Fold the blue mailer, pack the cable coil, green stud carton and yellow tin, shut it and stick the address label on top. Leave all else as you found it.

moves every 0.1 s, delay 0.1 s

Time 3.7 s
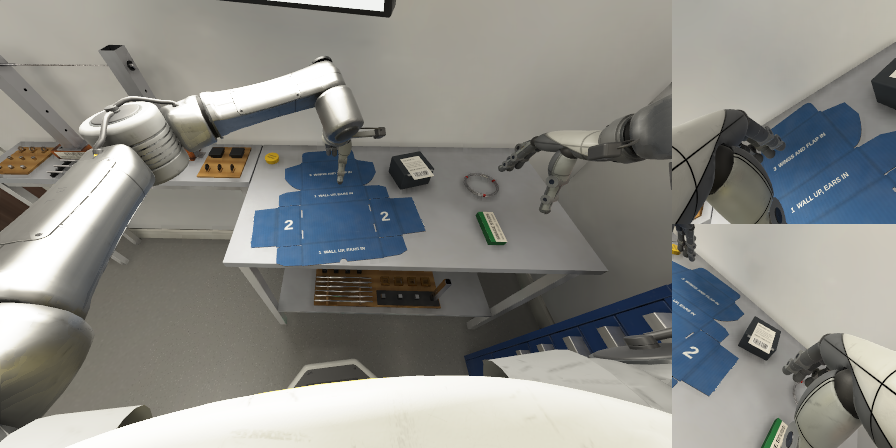C553 R596587338500600500489500599104t509490633i525612635m507613635r489613631e624483246 L503613386500600500511500401104t509510633i525388635m507387635r489387631e424557328 E494553

Re520504510 Le502493499
Re519503510 Le502492499
Re518504510 Le503492499
R499499498e517504509 Le503492499
Re515504508 Le503493499
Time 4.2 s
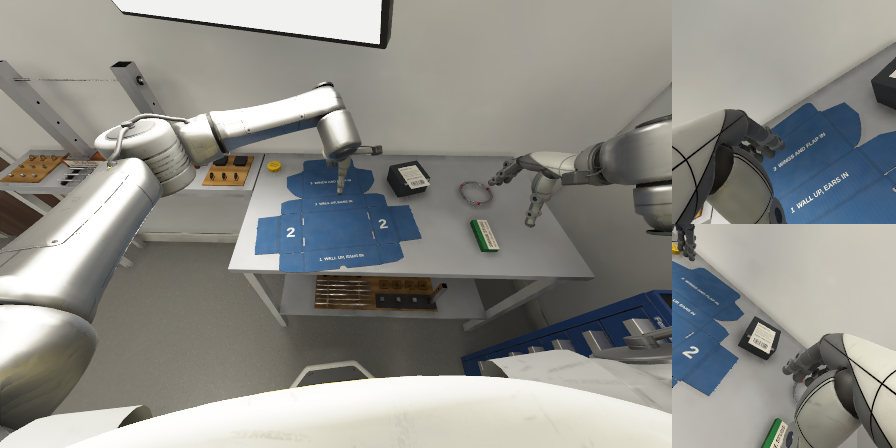C553 R596598337500600500489500599104t509490633i525612635m507613635r489613631e634495250 L503624386500600500511500401104t509510633i525388635m507387635r489387631e424562327 E494553

Re512504507 L499498498e503494499
R499498498e509503505 Le502496499
Re506503504 Le502497499
hold
hold
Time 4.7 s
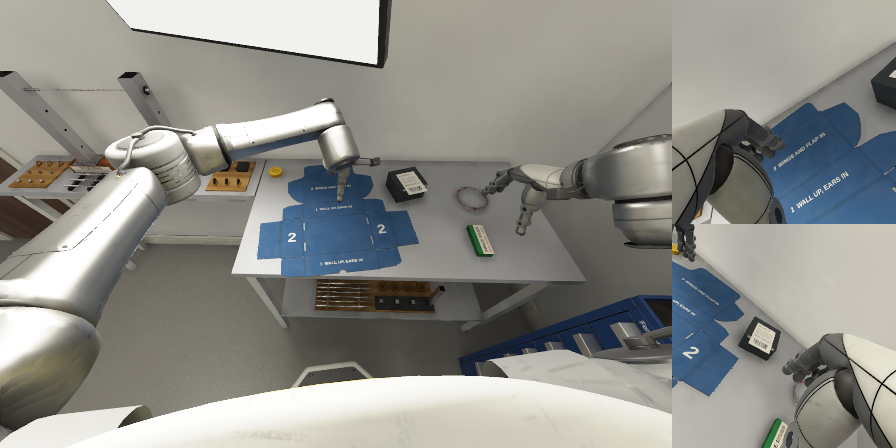C553 R596604337500600500489500599104t509490633i525612635m507613635r489613631e640503252 L503631385500600500511500401104t509510633i525388635m507387635r489387631e425566326 E494553

L499498499
hold
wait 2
L500499498500500499500
L503503495499499495500e499502499
L509508490496496488500e497506498
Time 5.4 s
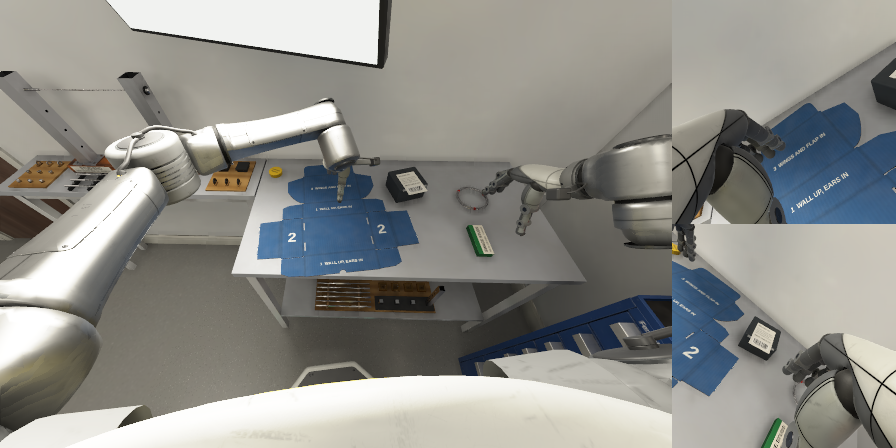C553 R596604337500600500489500599104t509490633i525612635m507613635r489613631e640502252 L503630385500600500511500401104t509510633i525388635m507387635r489387631e425566326 E494553

L517513485494493480500e493511496
L523516479490490473500e491515495
L528514474486486466500e487517493
L531510470482480460500e483521490
L531504469476475455500e481524488
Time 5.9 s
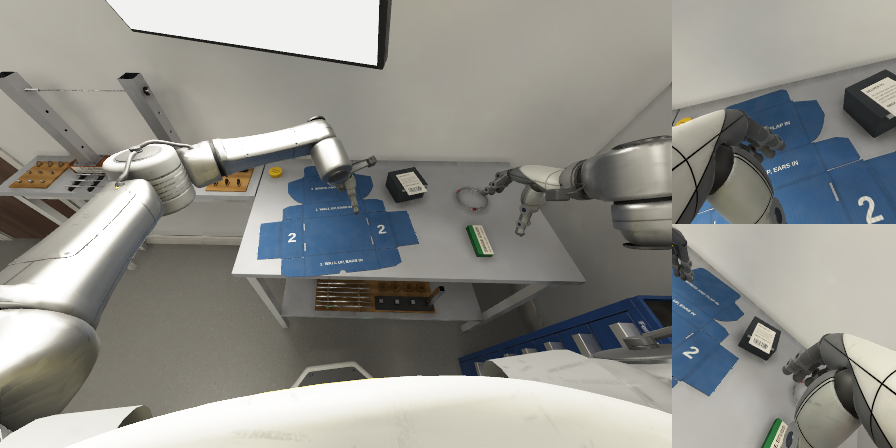C553 R596605337500600500489500599104t509490633i525612635m507613635r489613631e640503252 L515638376541591488522478405104t509510633i525388635m507387635r489387631e420572324 E494553

L528497471470471451500e480526486
L521489478465466449500e478527483
L512483486461463449500e478528481
L499481496457461450500e477528479
L487483504454460450500e478527478
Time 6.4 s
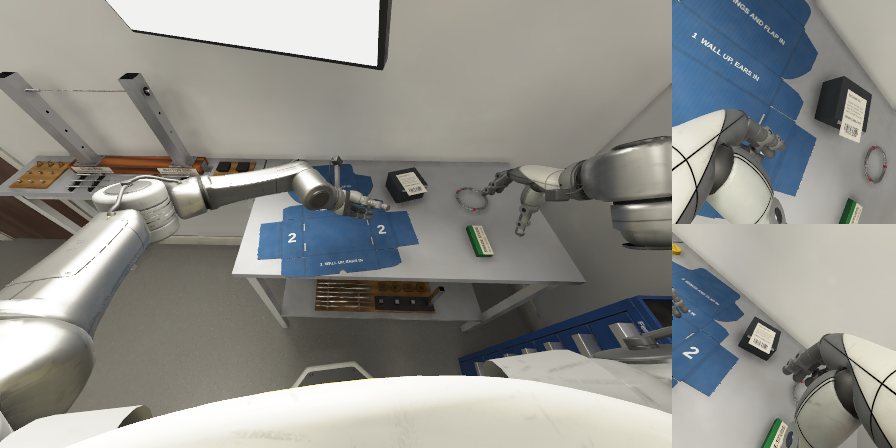C553 R596605337500600500489500599104t509490633i525612635m507613635r489613631e640503252 L531632364598518501516414452104t509510633i525388635m507387635r489387631e409585316 E494553

L475489512454460452500e479526477
L465497516456462454500e482526475
L459504517459464457500e483525475
L456510514464467462500e485522476
L458514510469470466500e488519479
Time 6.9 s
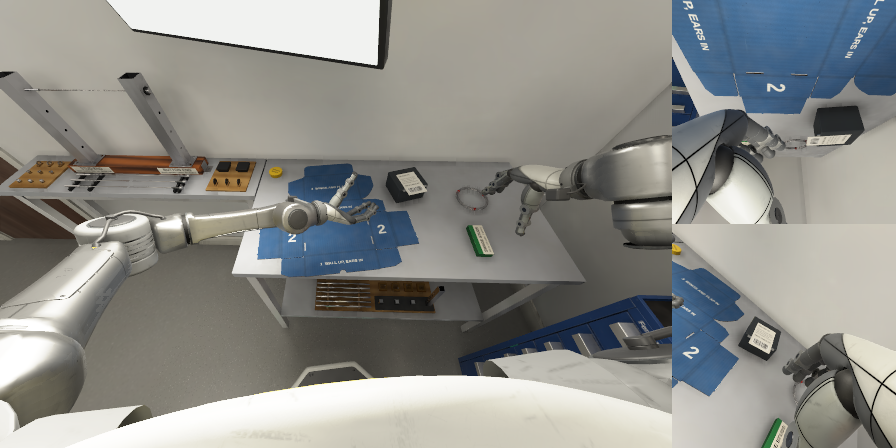C553 R596605338500600500489500599104t509490633i525612635m507613635r489613631e640503253 L516627375562474574444419518104t509510633i525388635m507387635r489387631e398596306 E494553

L461516508475475472500e490515483
L469515505482481479500e493512487
L478511503488486486500e496508491
L487506500494492493500e498504495
L495501499498497497500e500501498
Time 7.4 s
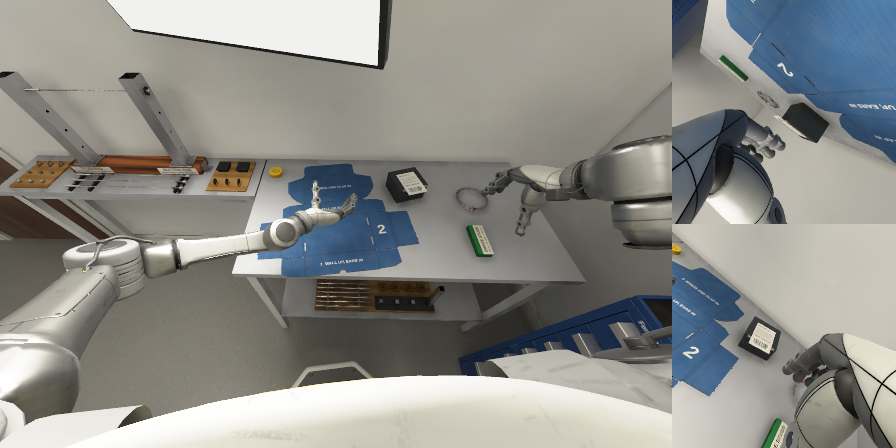C553 R596605338500600500489500599104t509490633i525612635m507613635r489613631e640503253 L496635380516494599408462512104t509510633i525388635m507387635r489387631e393602297 E494553

hold
hold
L499499499
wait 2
L498498498
hold
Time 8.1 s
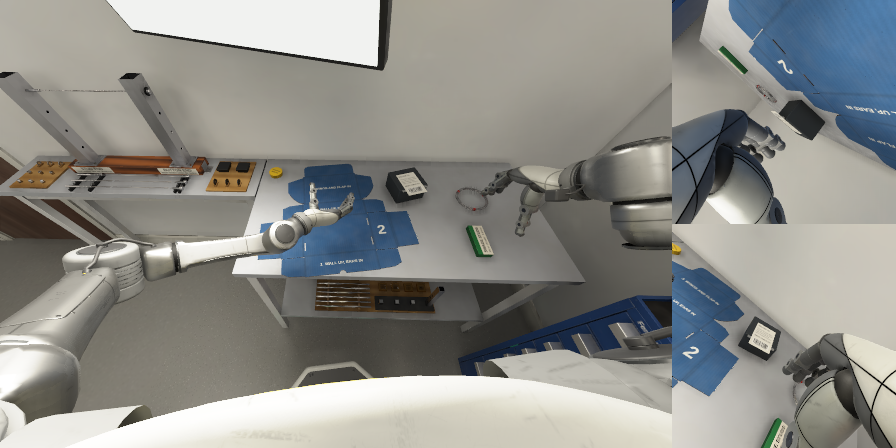C553 R596605338500600500489500599104t509490633i525612635m507613635r489613631e641503253 L495636381513495599407464511104t509510633i525388635m507387635r489387631e392603297 E494553

L499498498
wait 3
Rt501506502i500505498m500501500
Rt505531505i501513495m500513498r499505499
Rt511569498i502527485m499530493r497519493
Rt517593476i503532477m498540483r495526488
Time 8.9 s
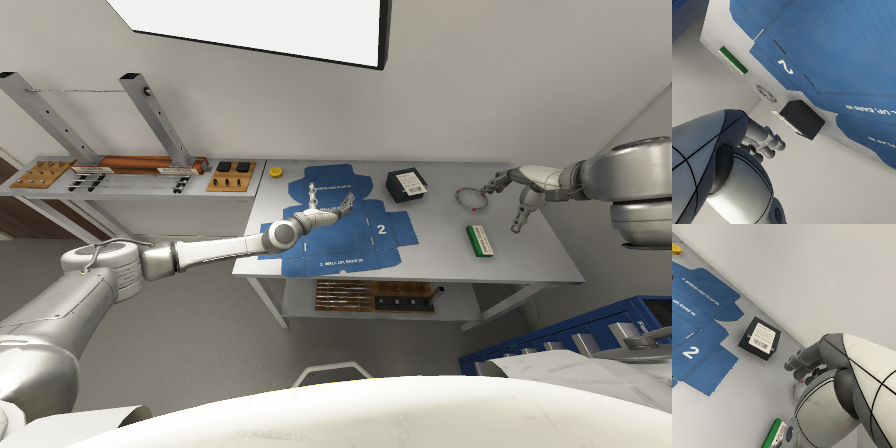C553 R596605338500600500489500599095t512510637i525622631m507622634r488617631e641503253 L495636380513495599407464511104t509510633i525388635m507387635r489387631e392603297 E494553

Rt517581463i503527477m498532482r494533479
Rm499520484r496519487
Ri501506493m500510491r498508493
Rt501505495i501499501m500501499
Rt499497501i501489511m500462522r501483511
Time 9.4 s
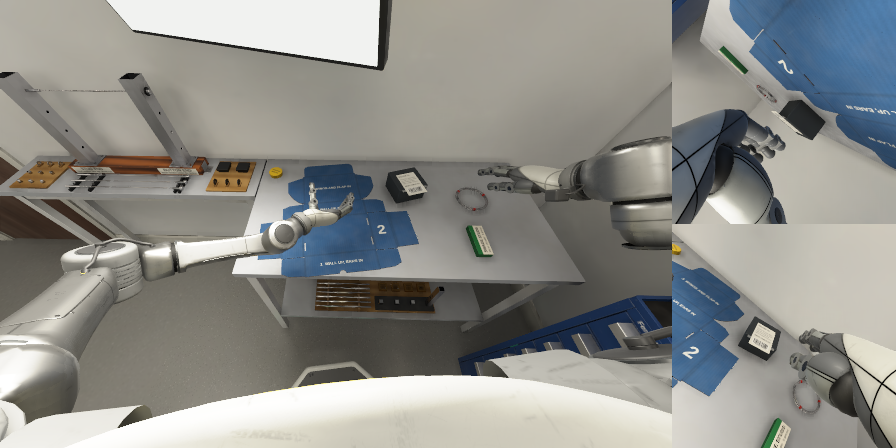C553 R596605338500600500489500599039t530604602i529654605m505664612r482651611e641503253 L495636380513495599407464511104t509510633i525388635m507387635r489387631e392603297 E494553

Rt498492502i502482516m500403514r504430518
Rt497484500i502470521m501389465r507396481
Rt498488498m502429434r506417444
Rt499491497r504465443
Rt499491498
